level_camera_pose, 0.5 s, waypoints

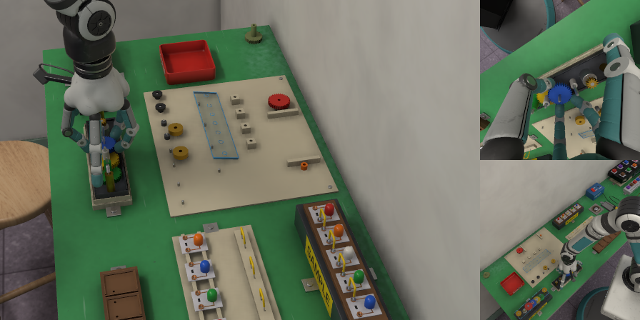R -226 850 1009, 0 100 0, 94 0 34, 39, tips 0 -27 147, 97 -32 140, 16 22 147, -16 22 147, -97 -32 141. Base. Camera 904, 1 66 75, 100 -1 0
R444712502500600500594500534039t500500500i500500500m500500500r500500500l500500500 B500500500

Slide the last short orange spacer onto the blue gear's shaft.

R455703502500600500596500529051t500494499i514496491m504505500r496505500l487496491
